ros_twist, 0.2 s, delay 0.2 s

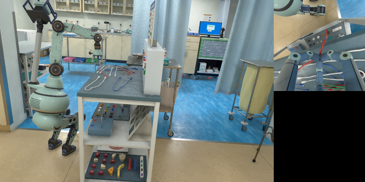R 223 -281 897, -15 -12 -98, 86 -50 -7, 3, tips 0 -8 133, 9 6 131, -9 5 134. Base. Camera -1361 -1421 1336, 86 39 -33, 43 -90 7

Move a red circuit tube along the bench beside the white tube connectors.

twist: {linear: {x: -0.034, y: -0.017, z: 0.128}, angular: {x: 0.00, y: 0.03, z: -0.35}}
gripper: {position: 0.000}
thumb: {thumb_x: 0.000, thumb_y: 0.000, thumb_z: 0.000}
index: {index_x: 0.000, index_y: 0.000, index_z: 0.000}
middle: {middle_x: 0.000, middle_y: 0.000, middle_z: 0.000}
cmd_vel: {linear: {x: 0.000, y: 0.000}, angular: {z: 0.00}}
